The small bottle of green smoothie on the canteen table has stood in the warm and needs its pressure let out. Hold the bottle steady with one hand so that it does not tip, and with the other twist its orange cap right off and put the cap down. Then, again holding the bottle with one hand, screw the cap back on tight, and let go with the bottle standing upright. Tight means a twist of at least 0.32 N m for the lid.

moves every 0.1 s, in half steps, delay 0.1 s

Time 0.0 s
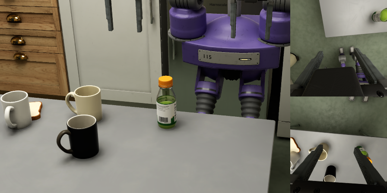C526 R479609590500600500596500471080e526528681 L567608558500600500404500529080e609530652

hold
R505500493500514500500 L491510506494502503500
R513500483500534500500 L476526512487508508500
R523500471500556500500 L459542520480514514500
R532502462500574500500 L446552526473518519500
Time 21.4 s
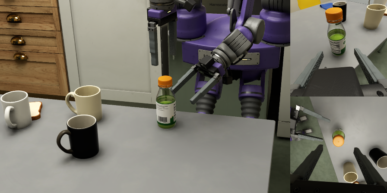C526 R507618554500600500442500419079e525541655 L520653564428546448442500581080e592545631

R500478500 L516486511
hold
L500500500
hold
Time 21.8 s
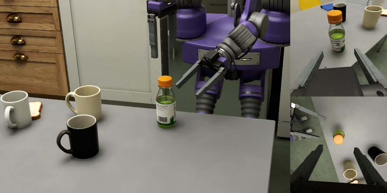C526 R507614554500600500442500419079e525540656 L523651566428546448442500581080e595541634

hold
hold
hold
hold
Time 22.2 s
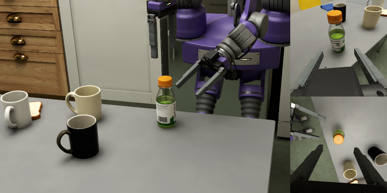C526 R507614554500600500442500419079e525540656 L523650566428546448442500581080e595541634

hold
hold
hold
hold
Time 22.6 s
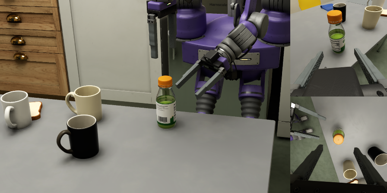C526 R507614554500600500442500419079e525540656 L523650566428546448442500581080e595541634

done
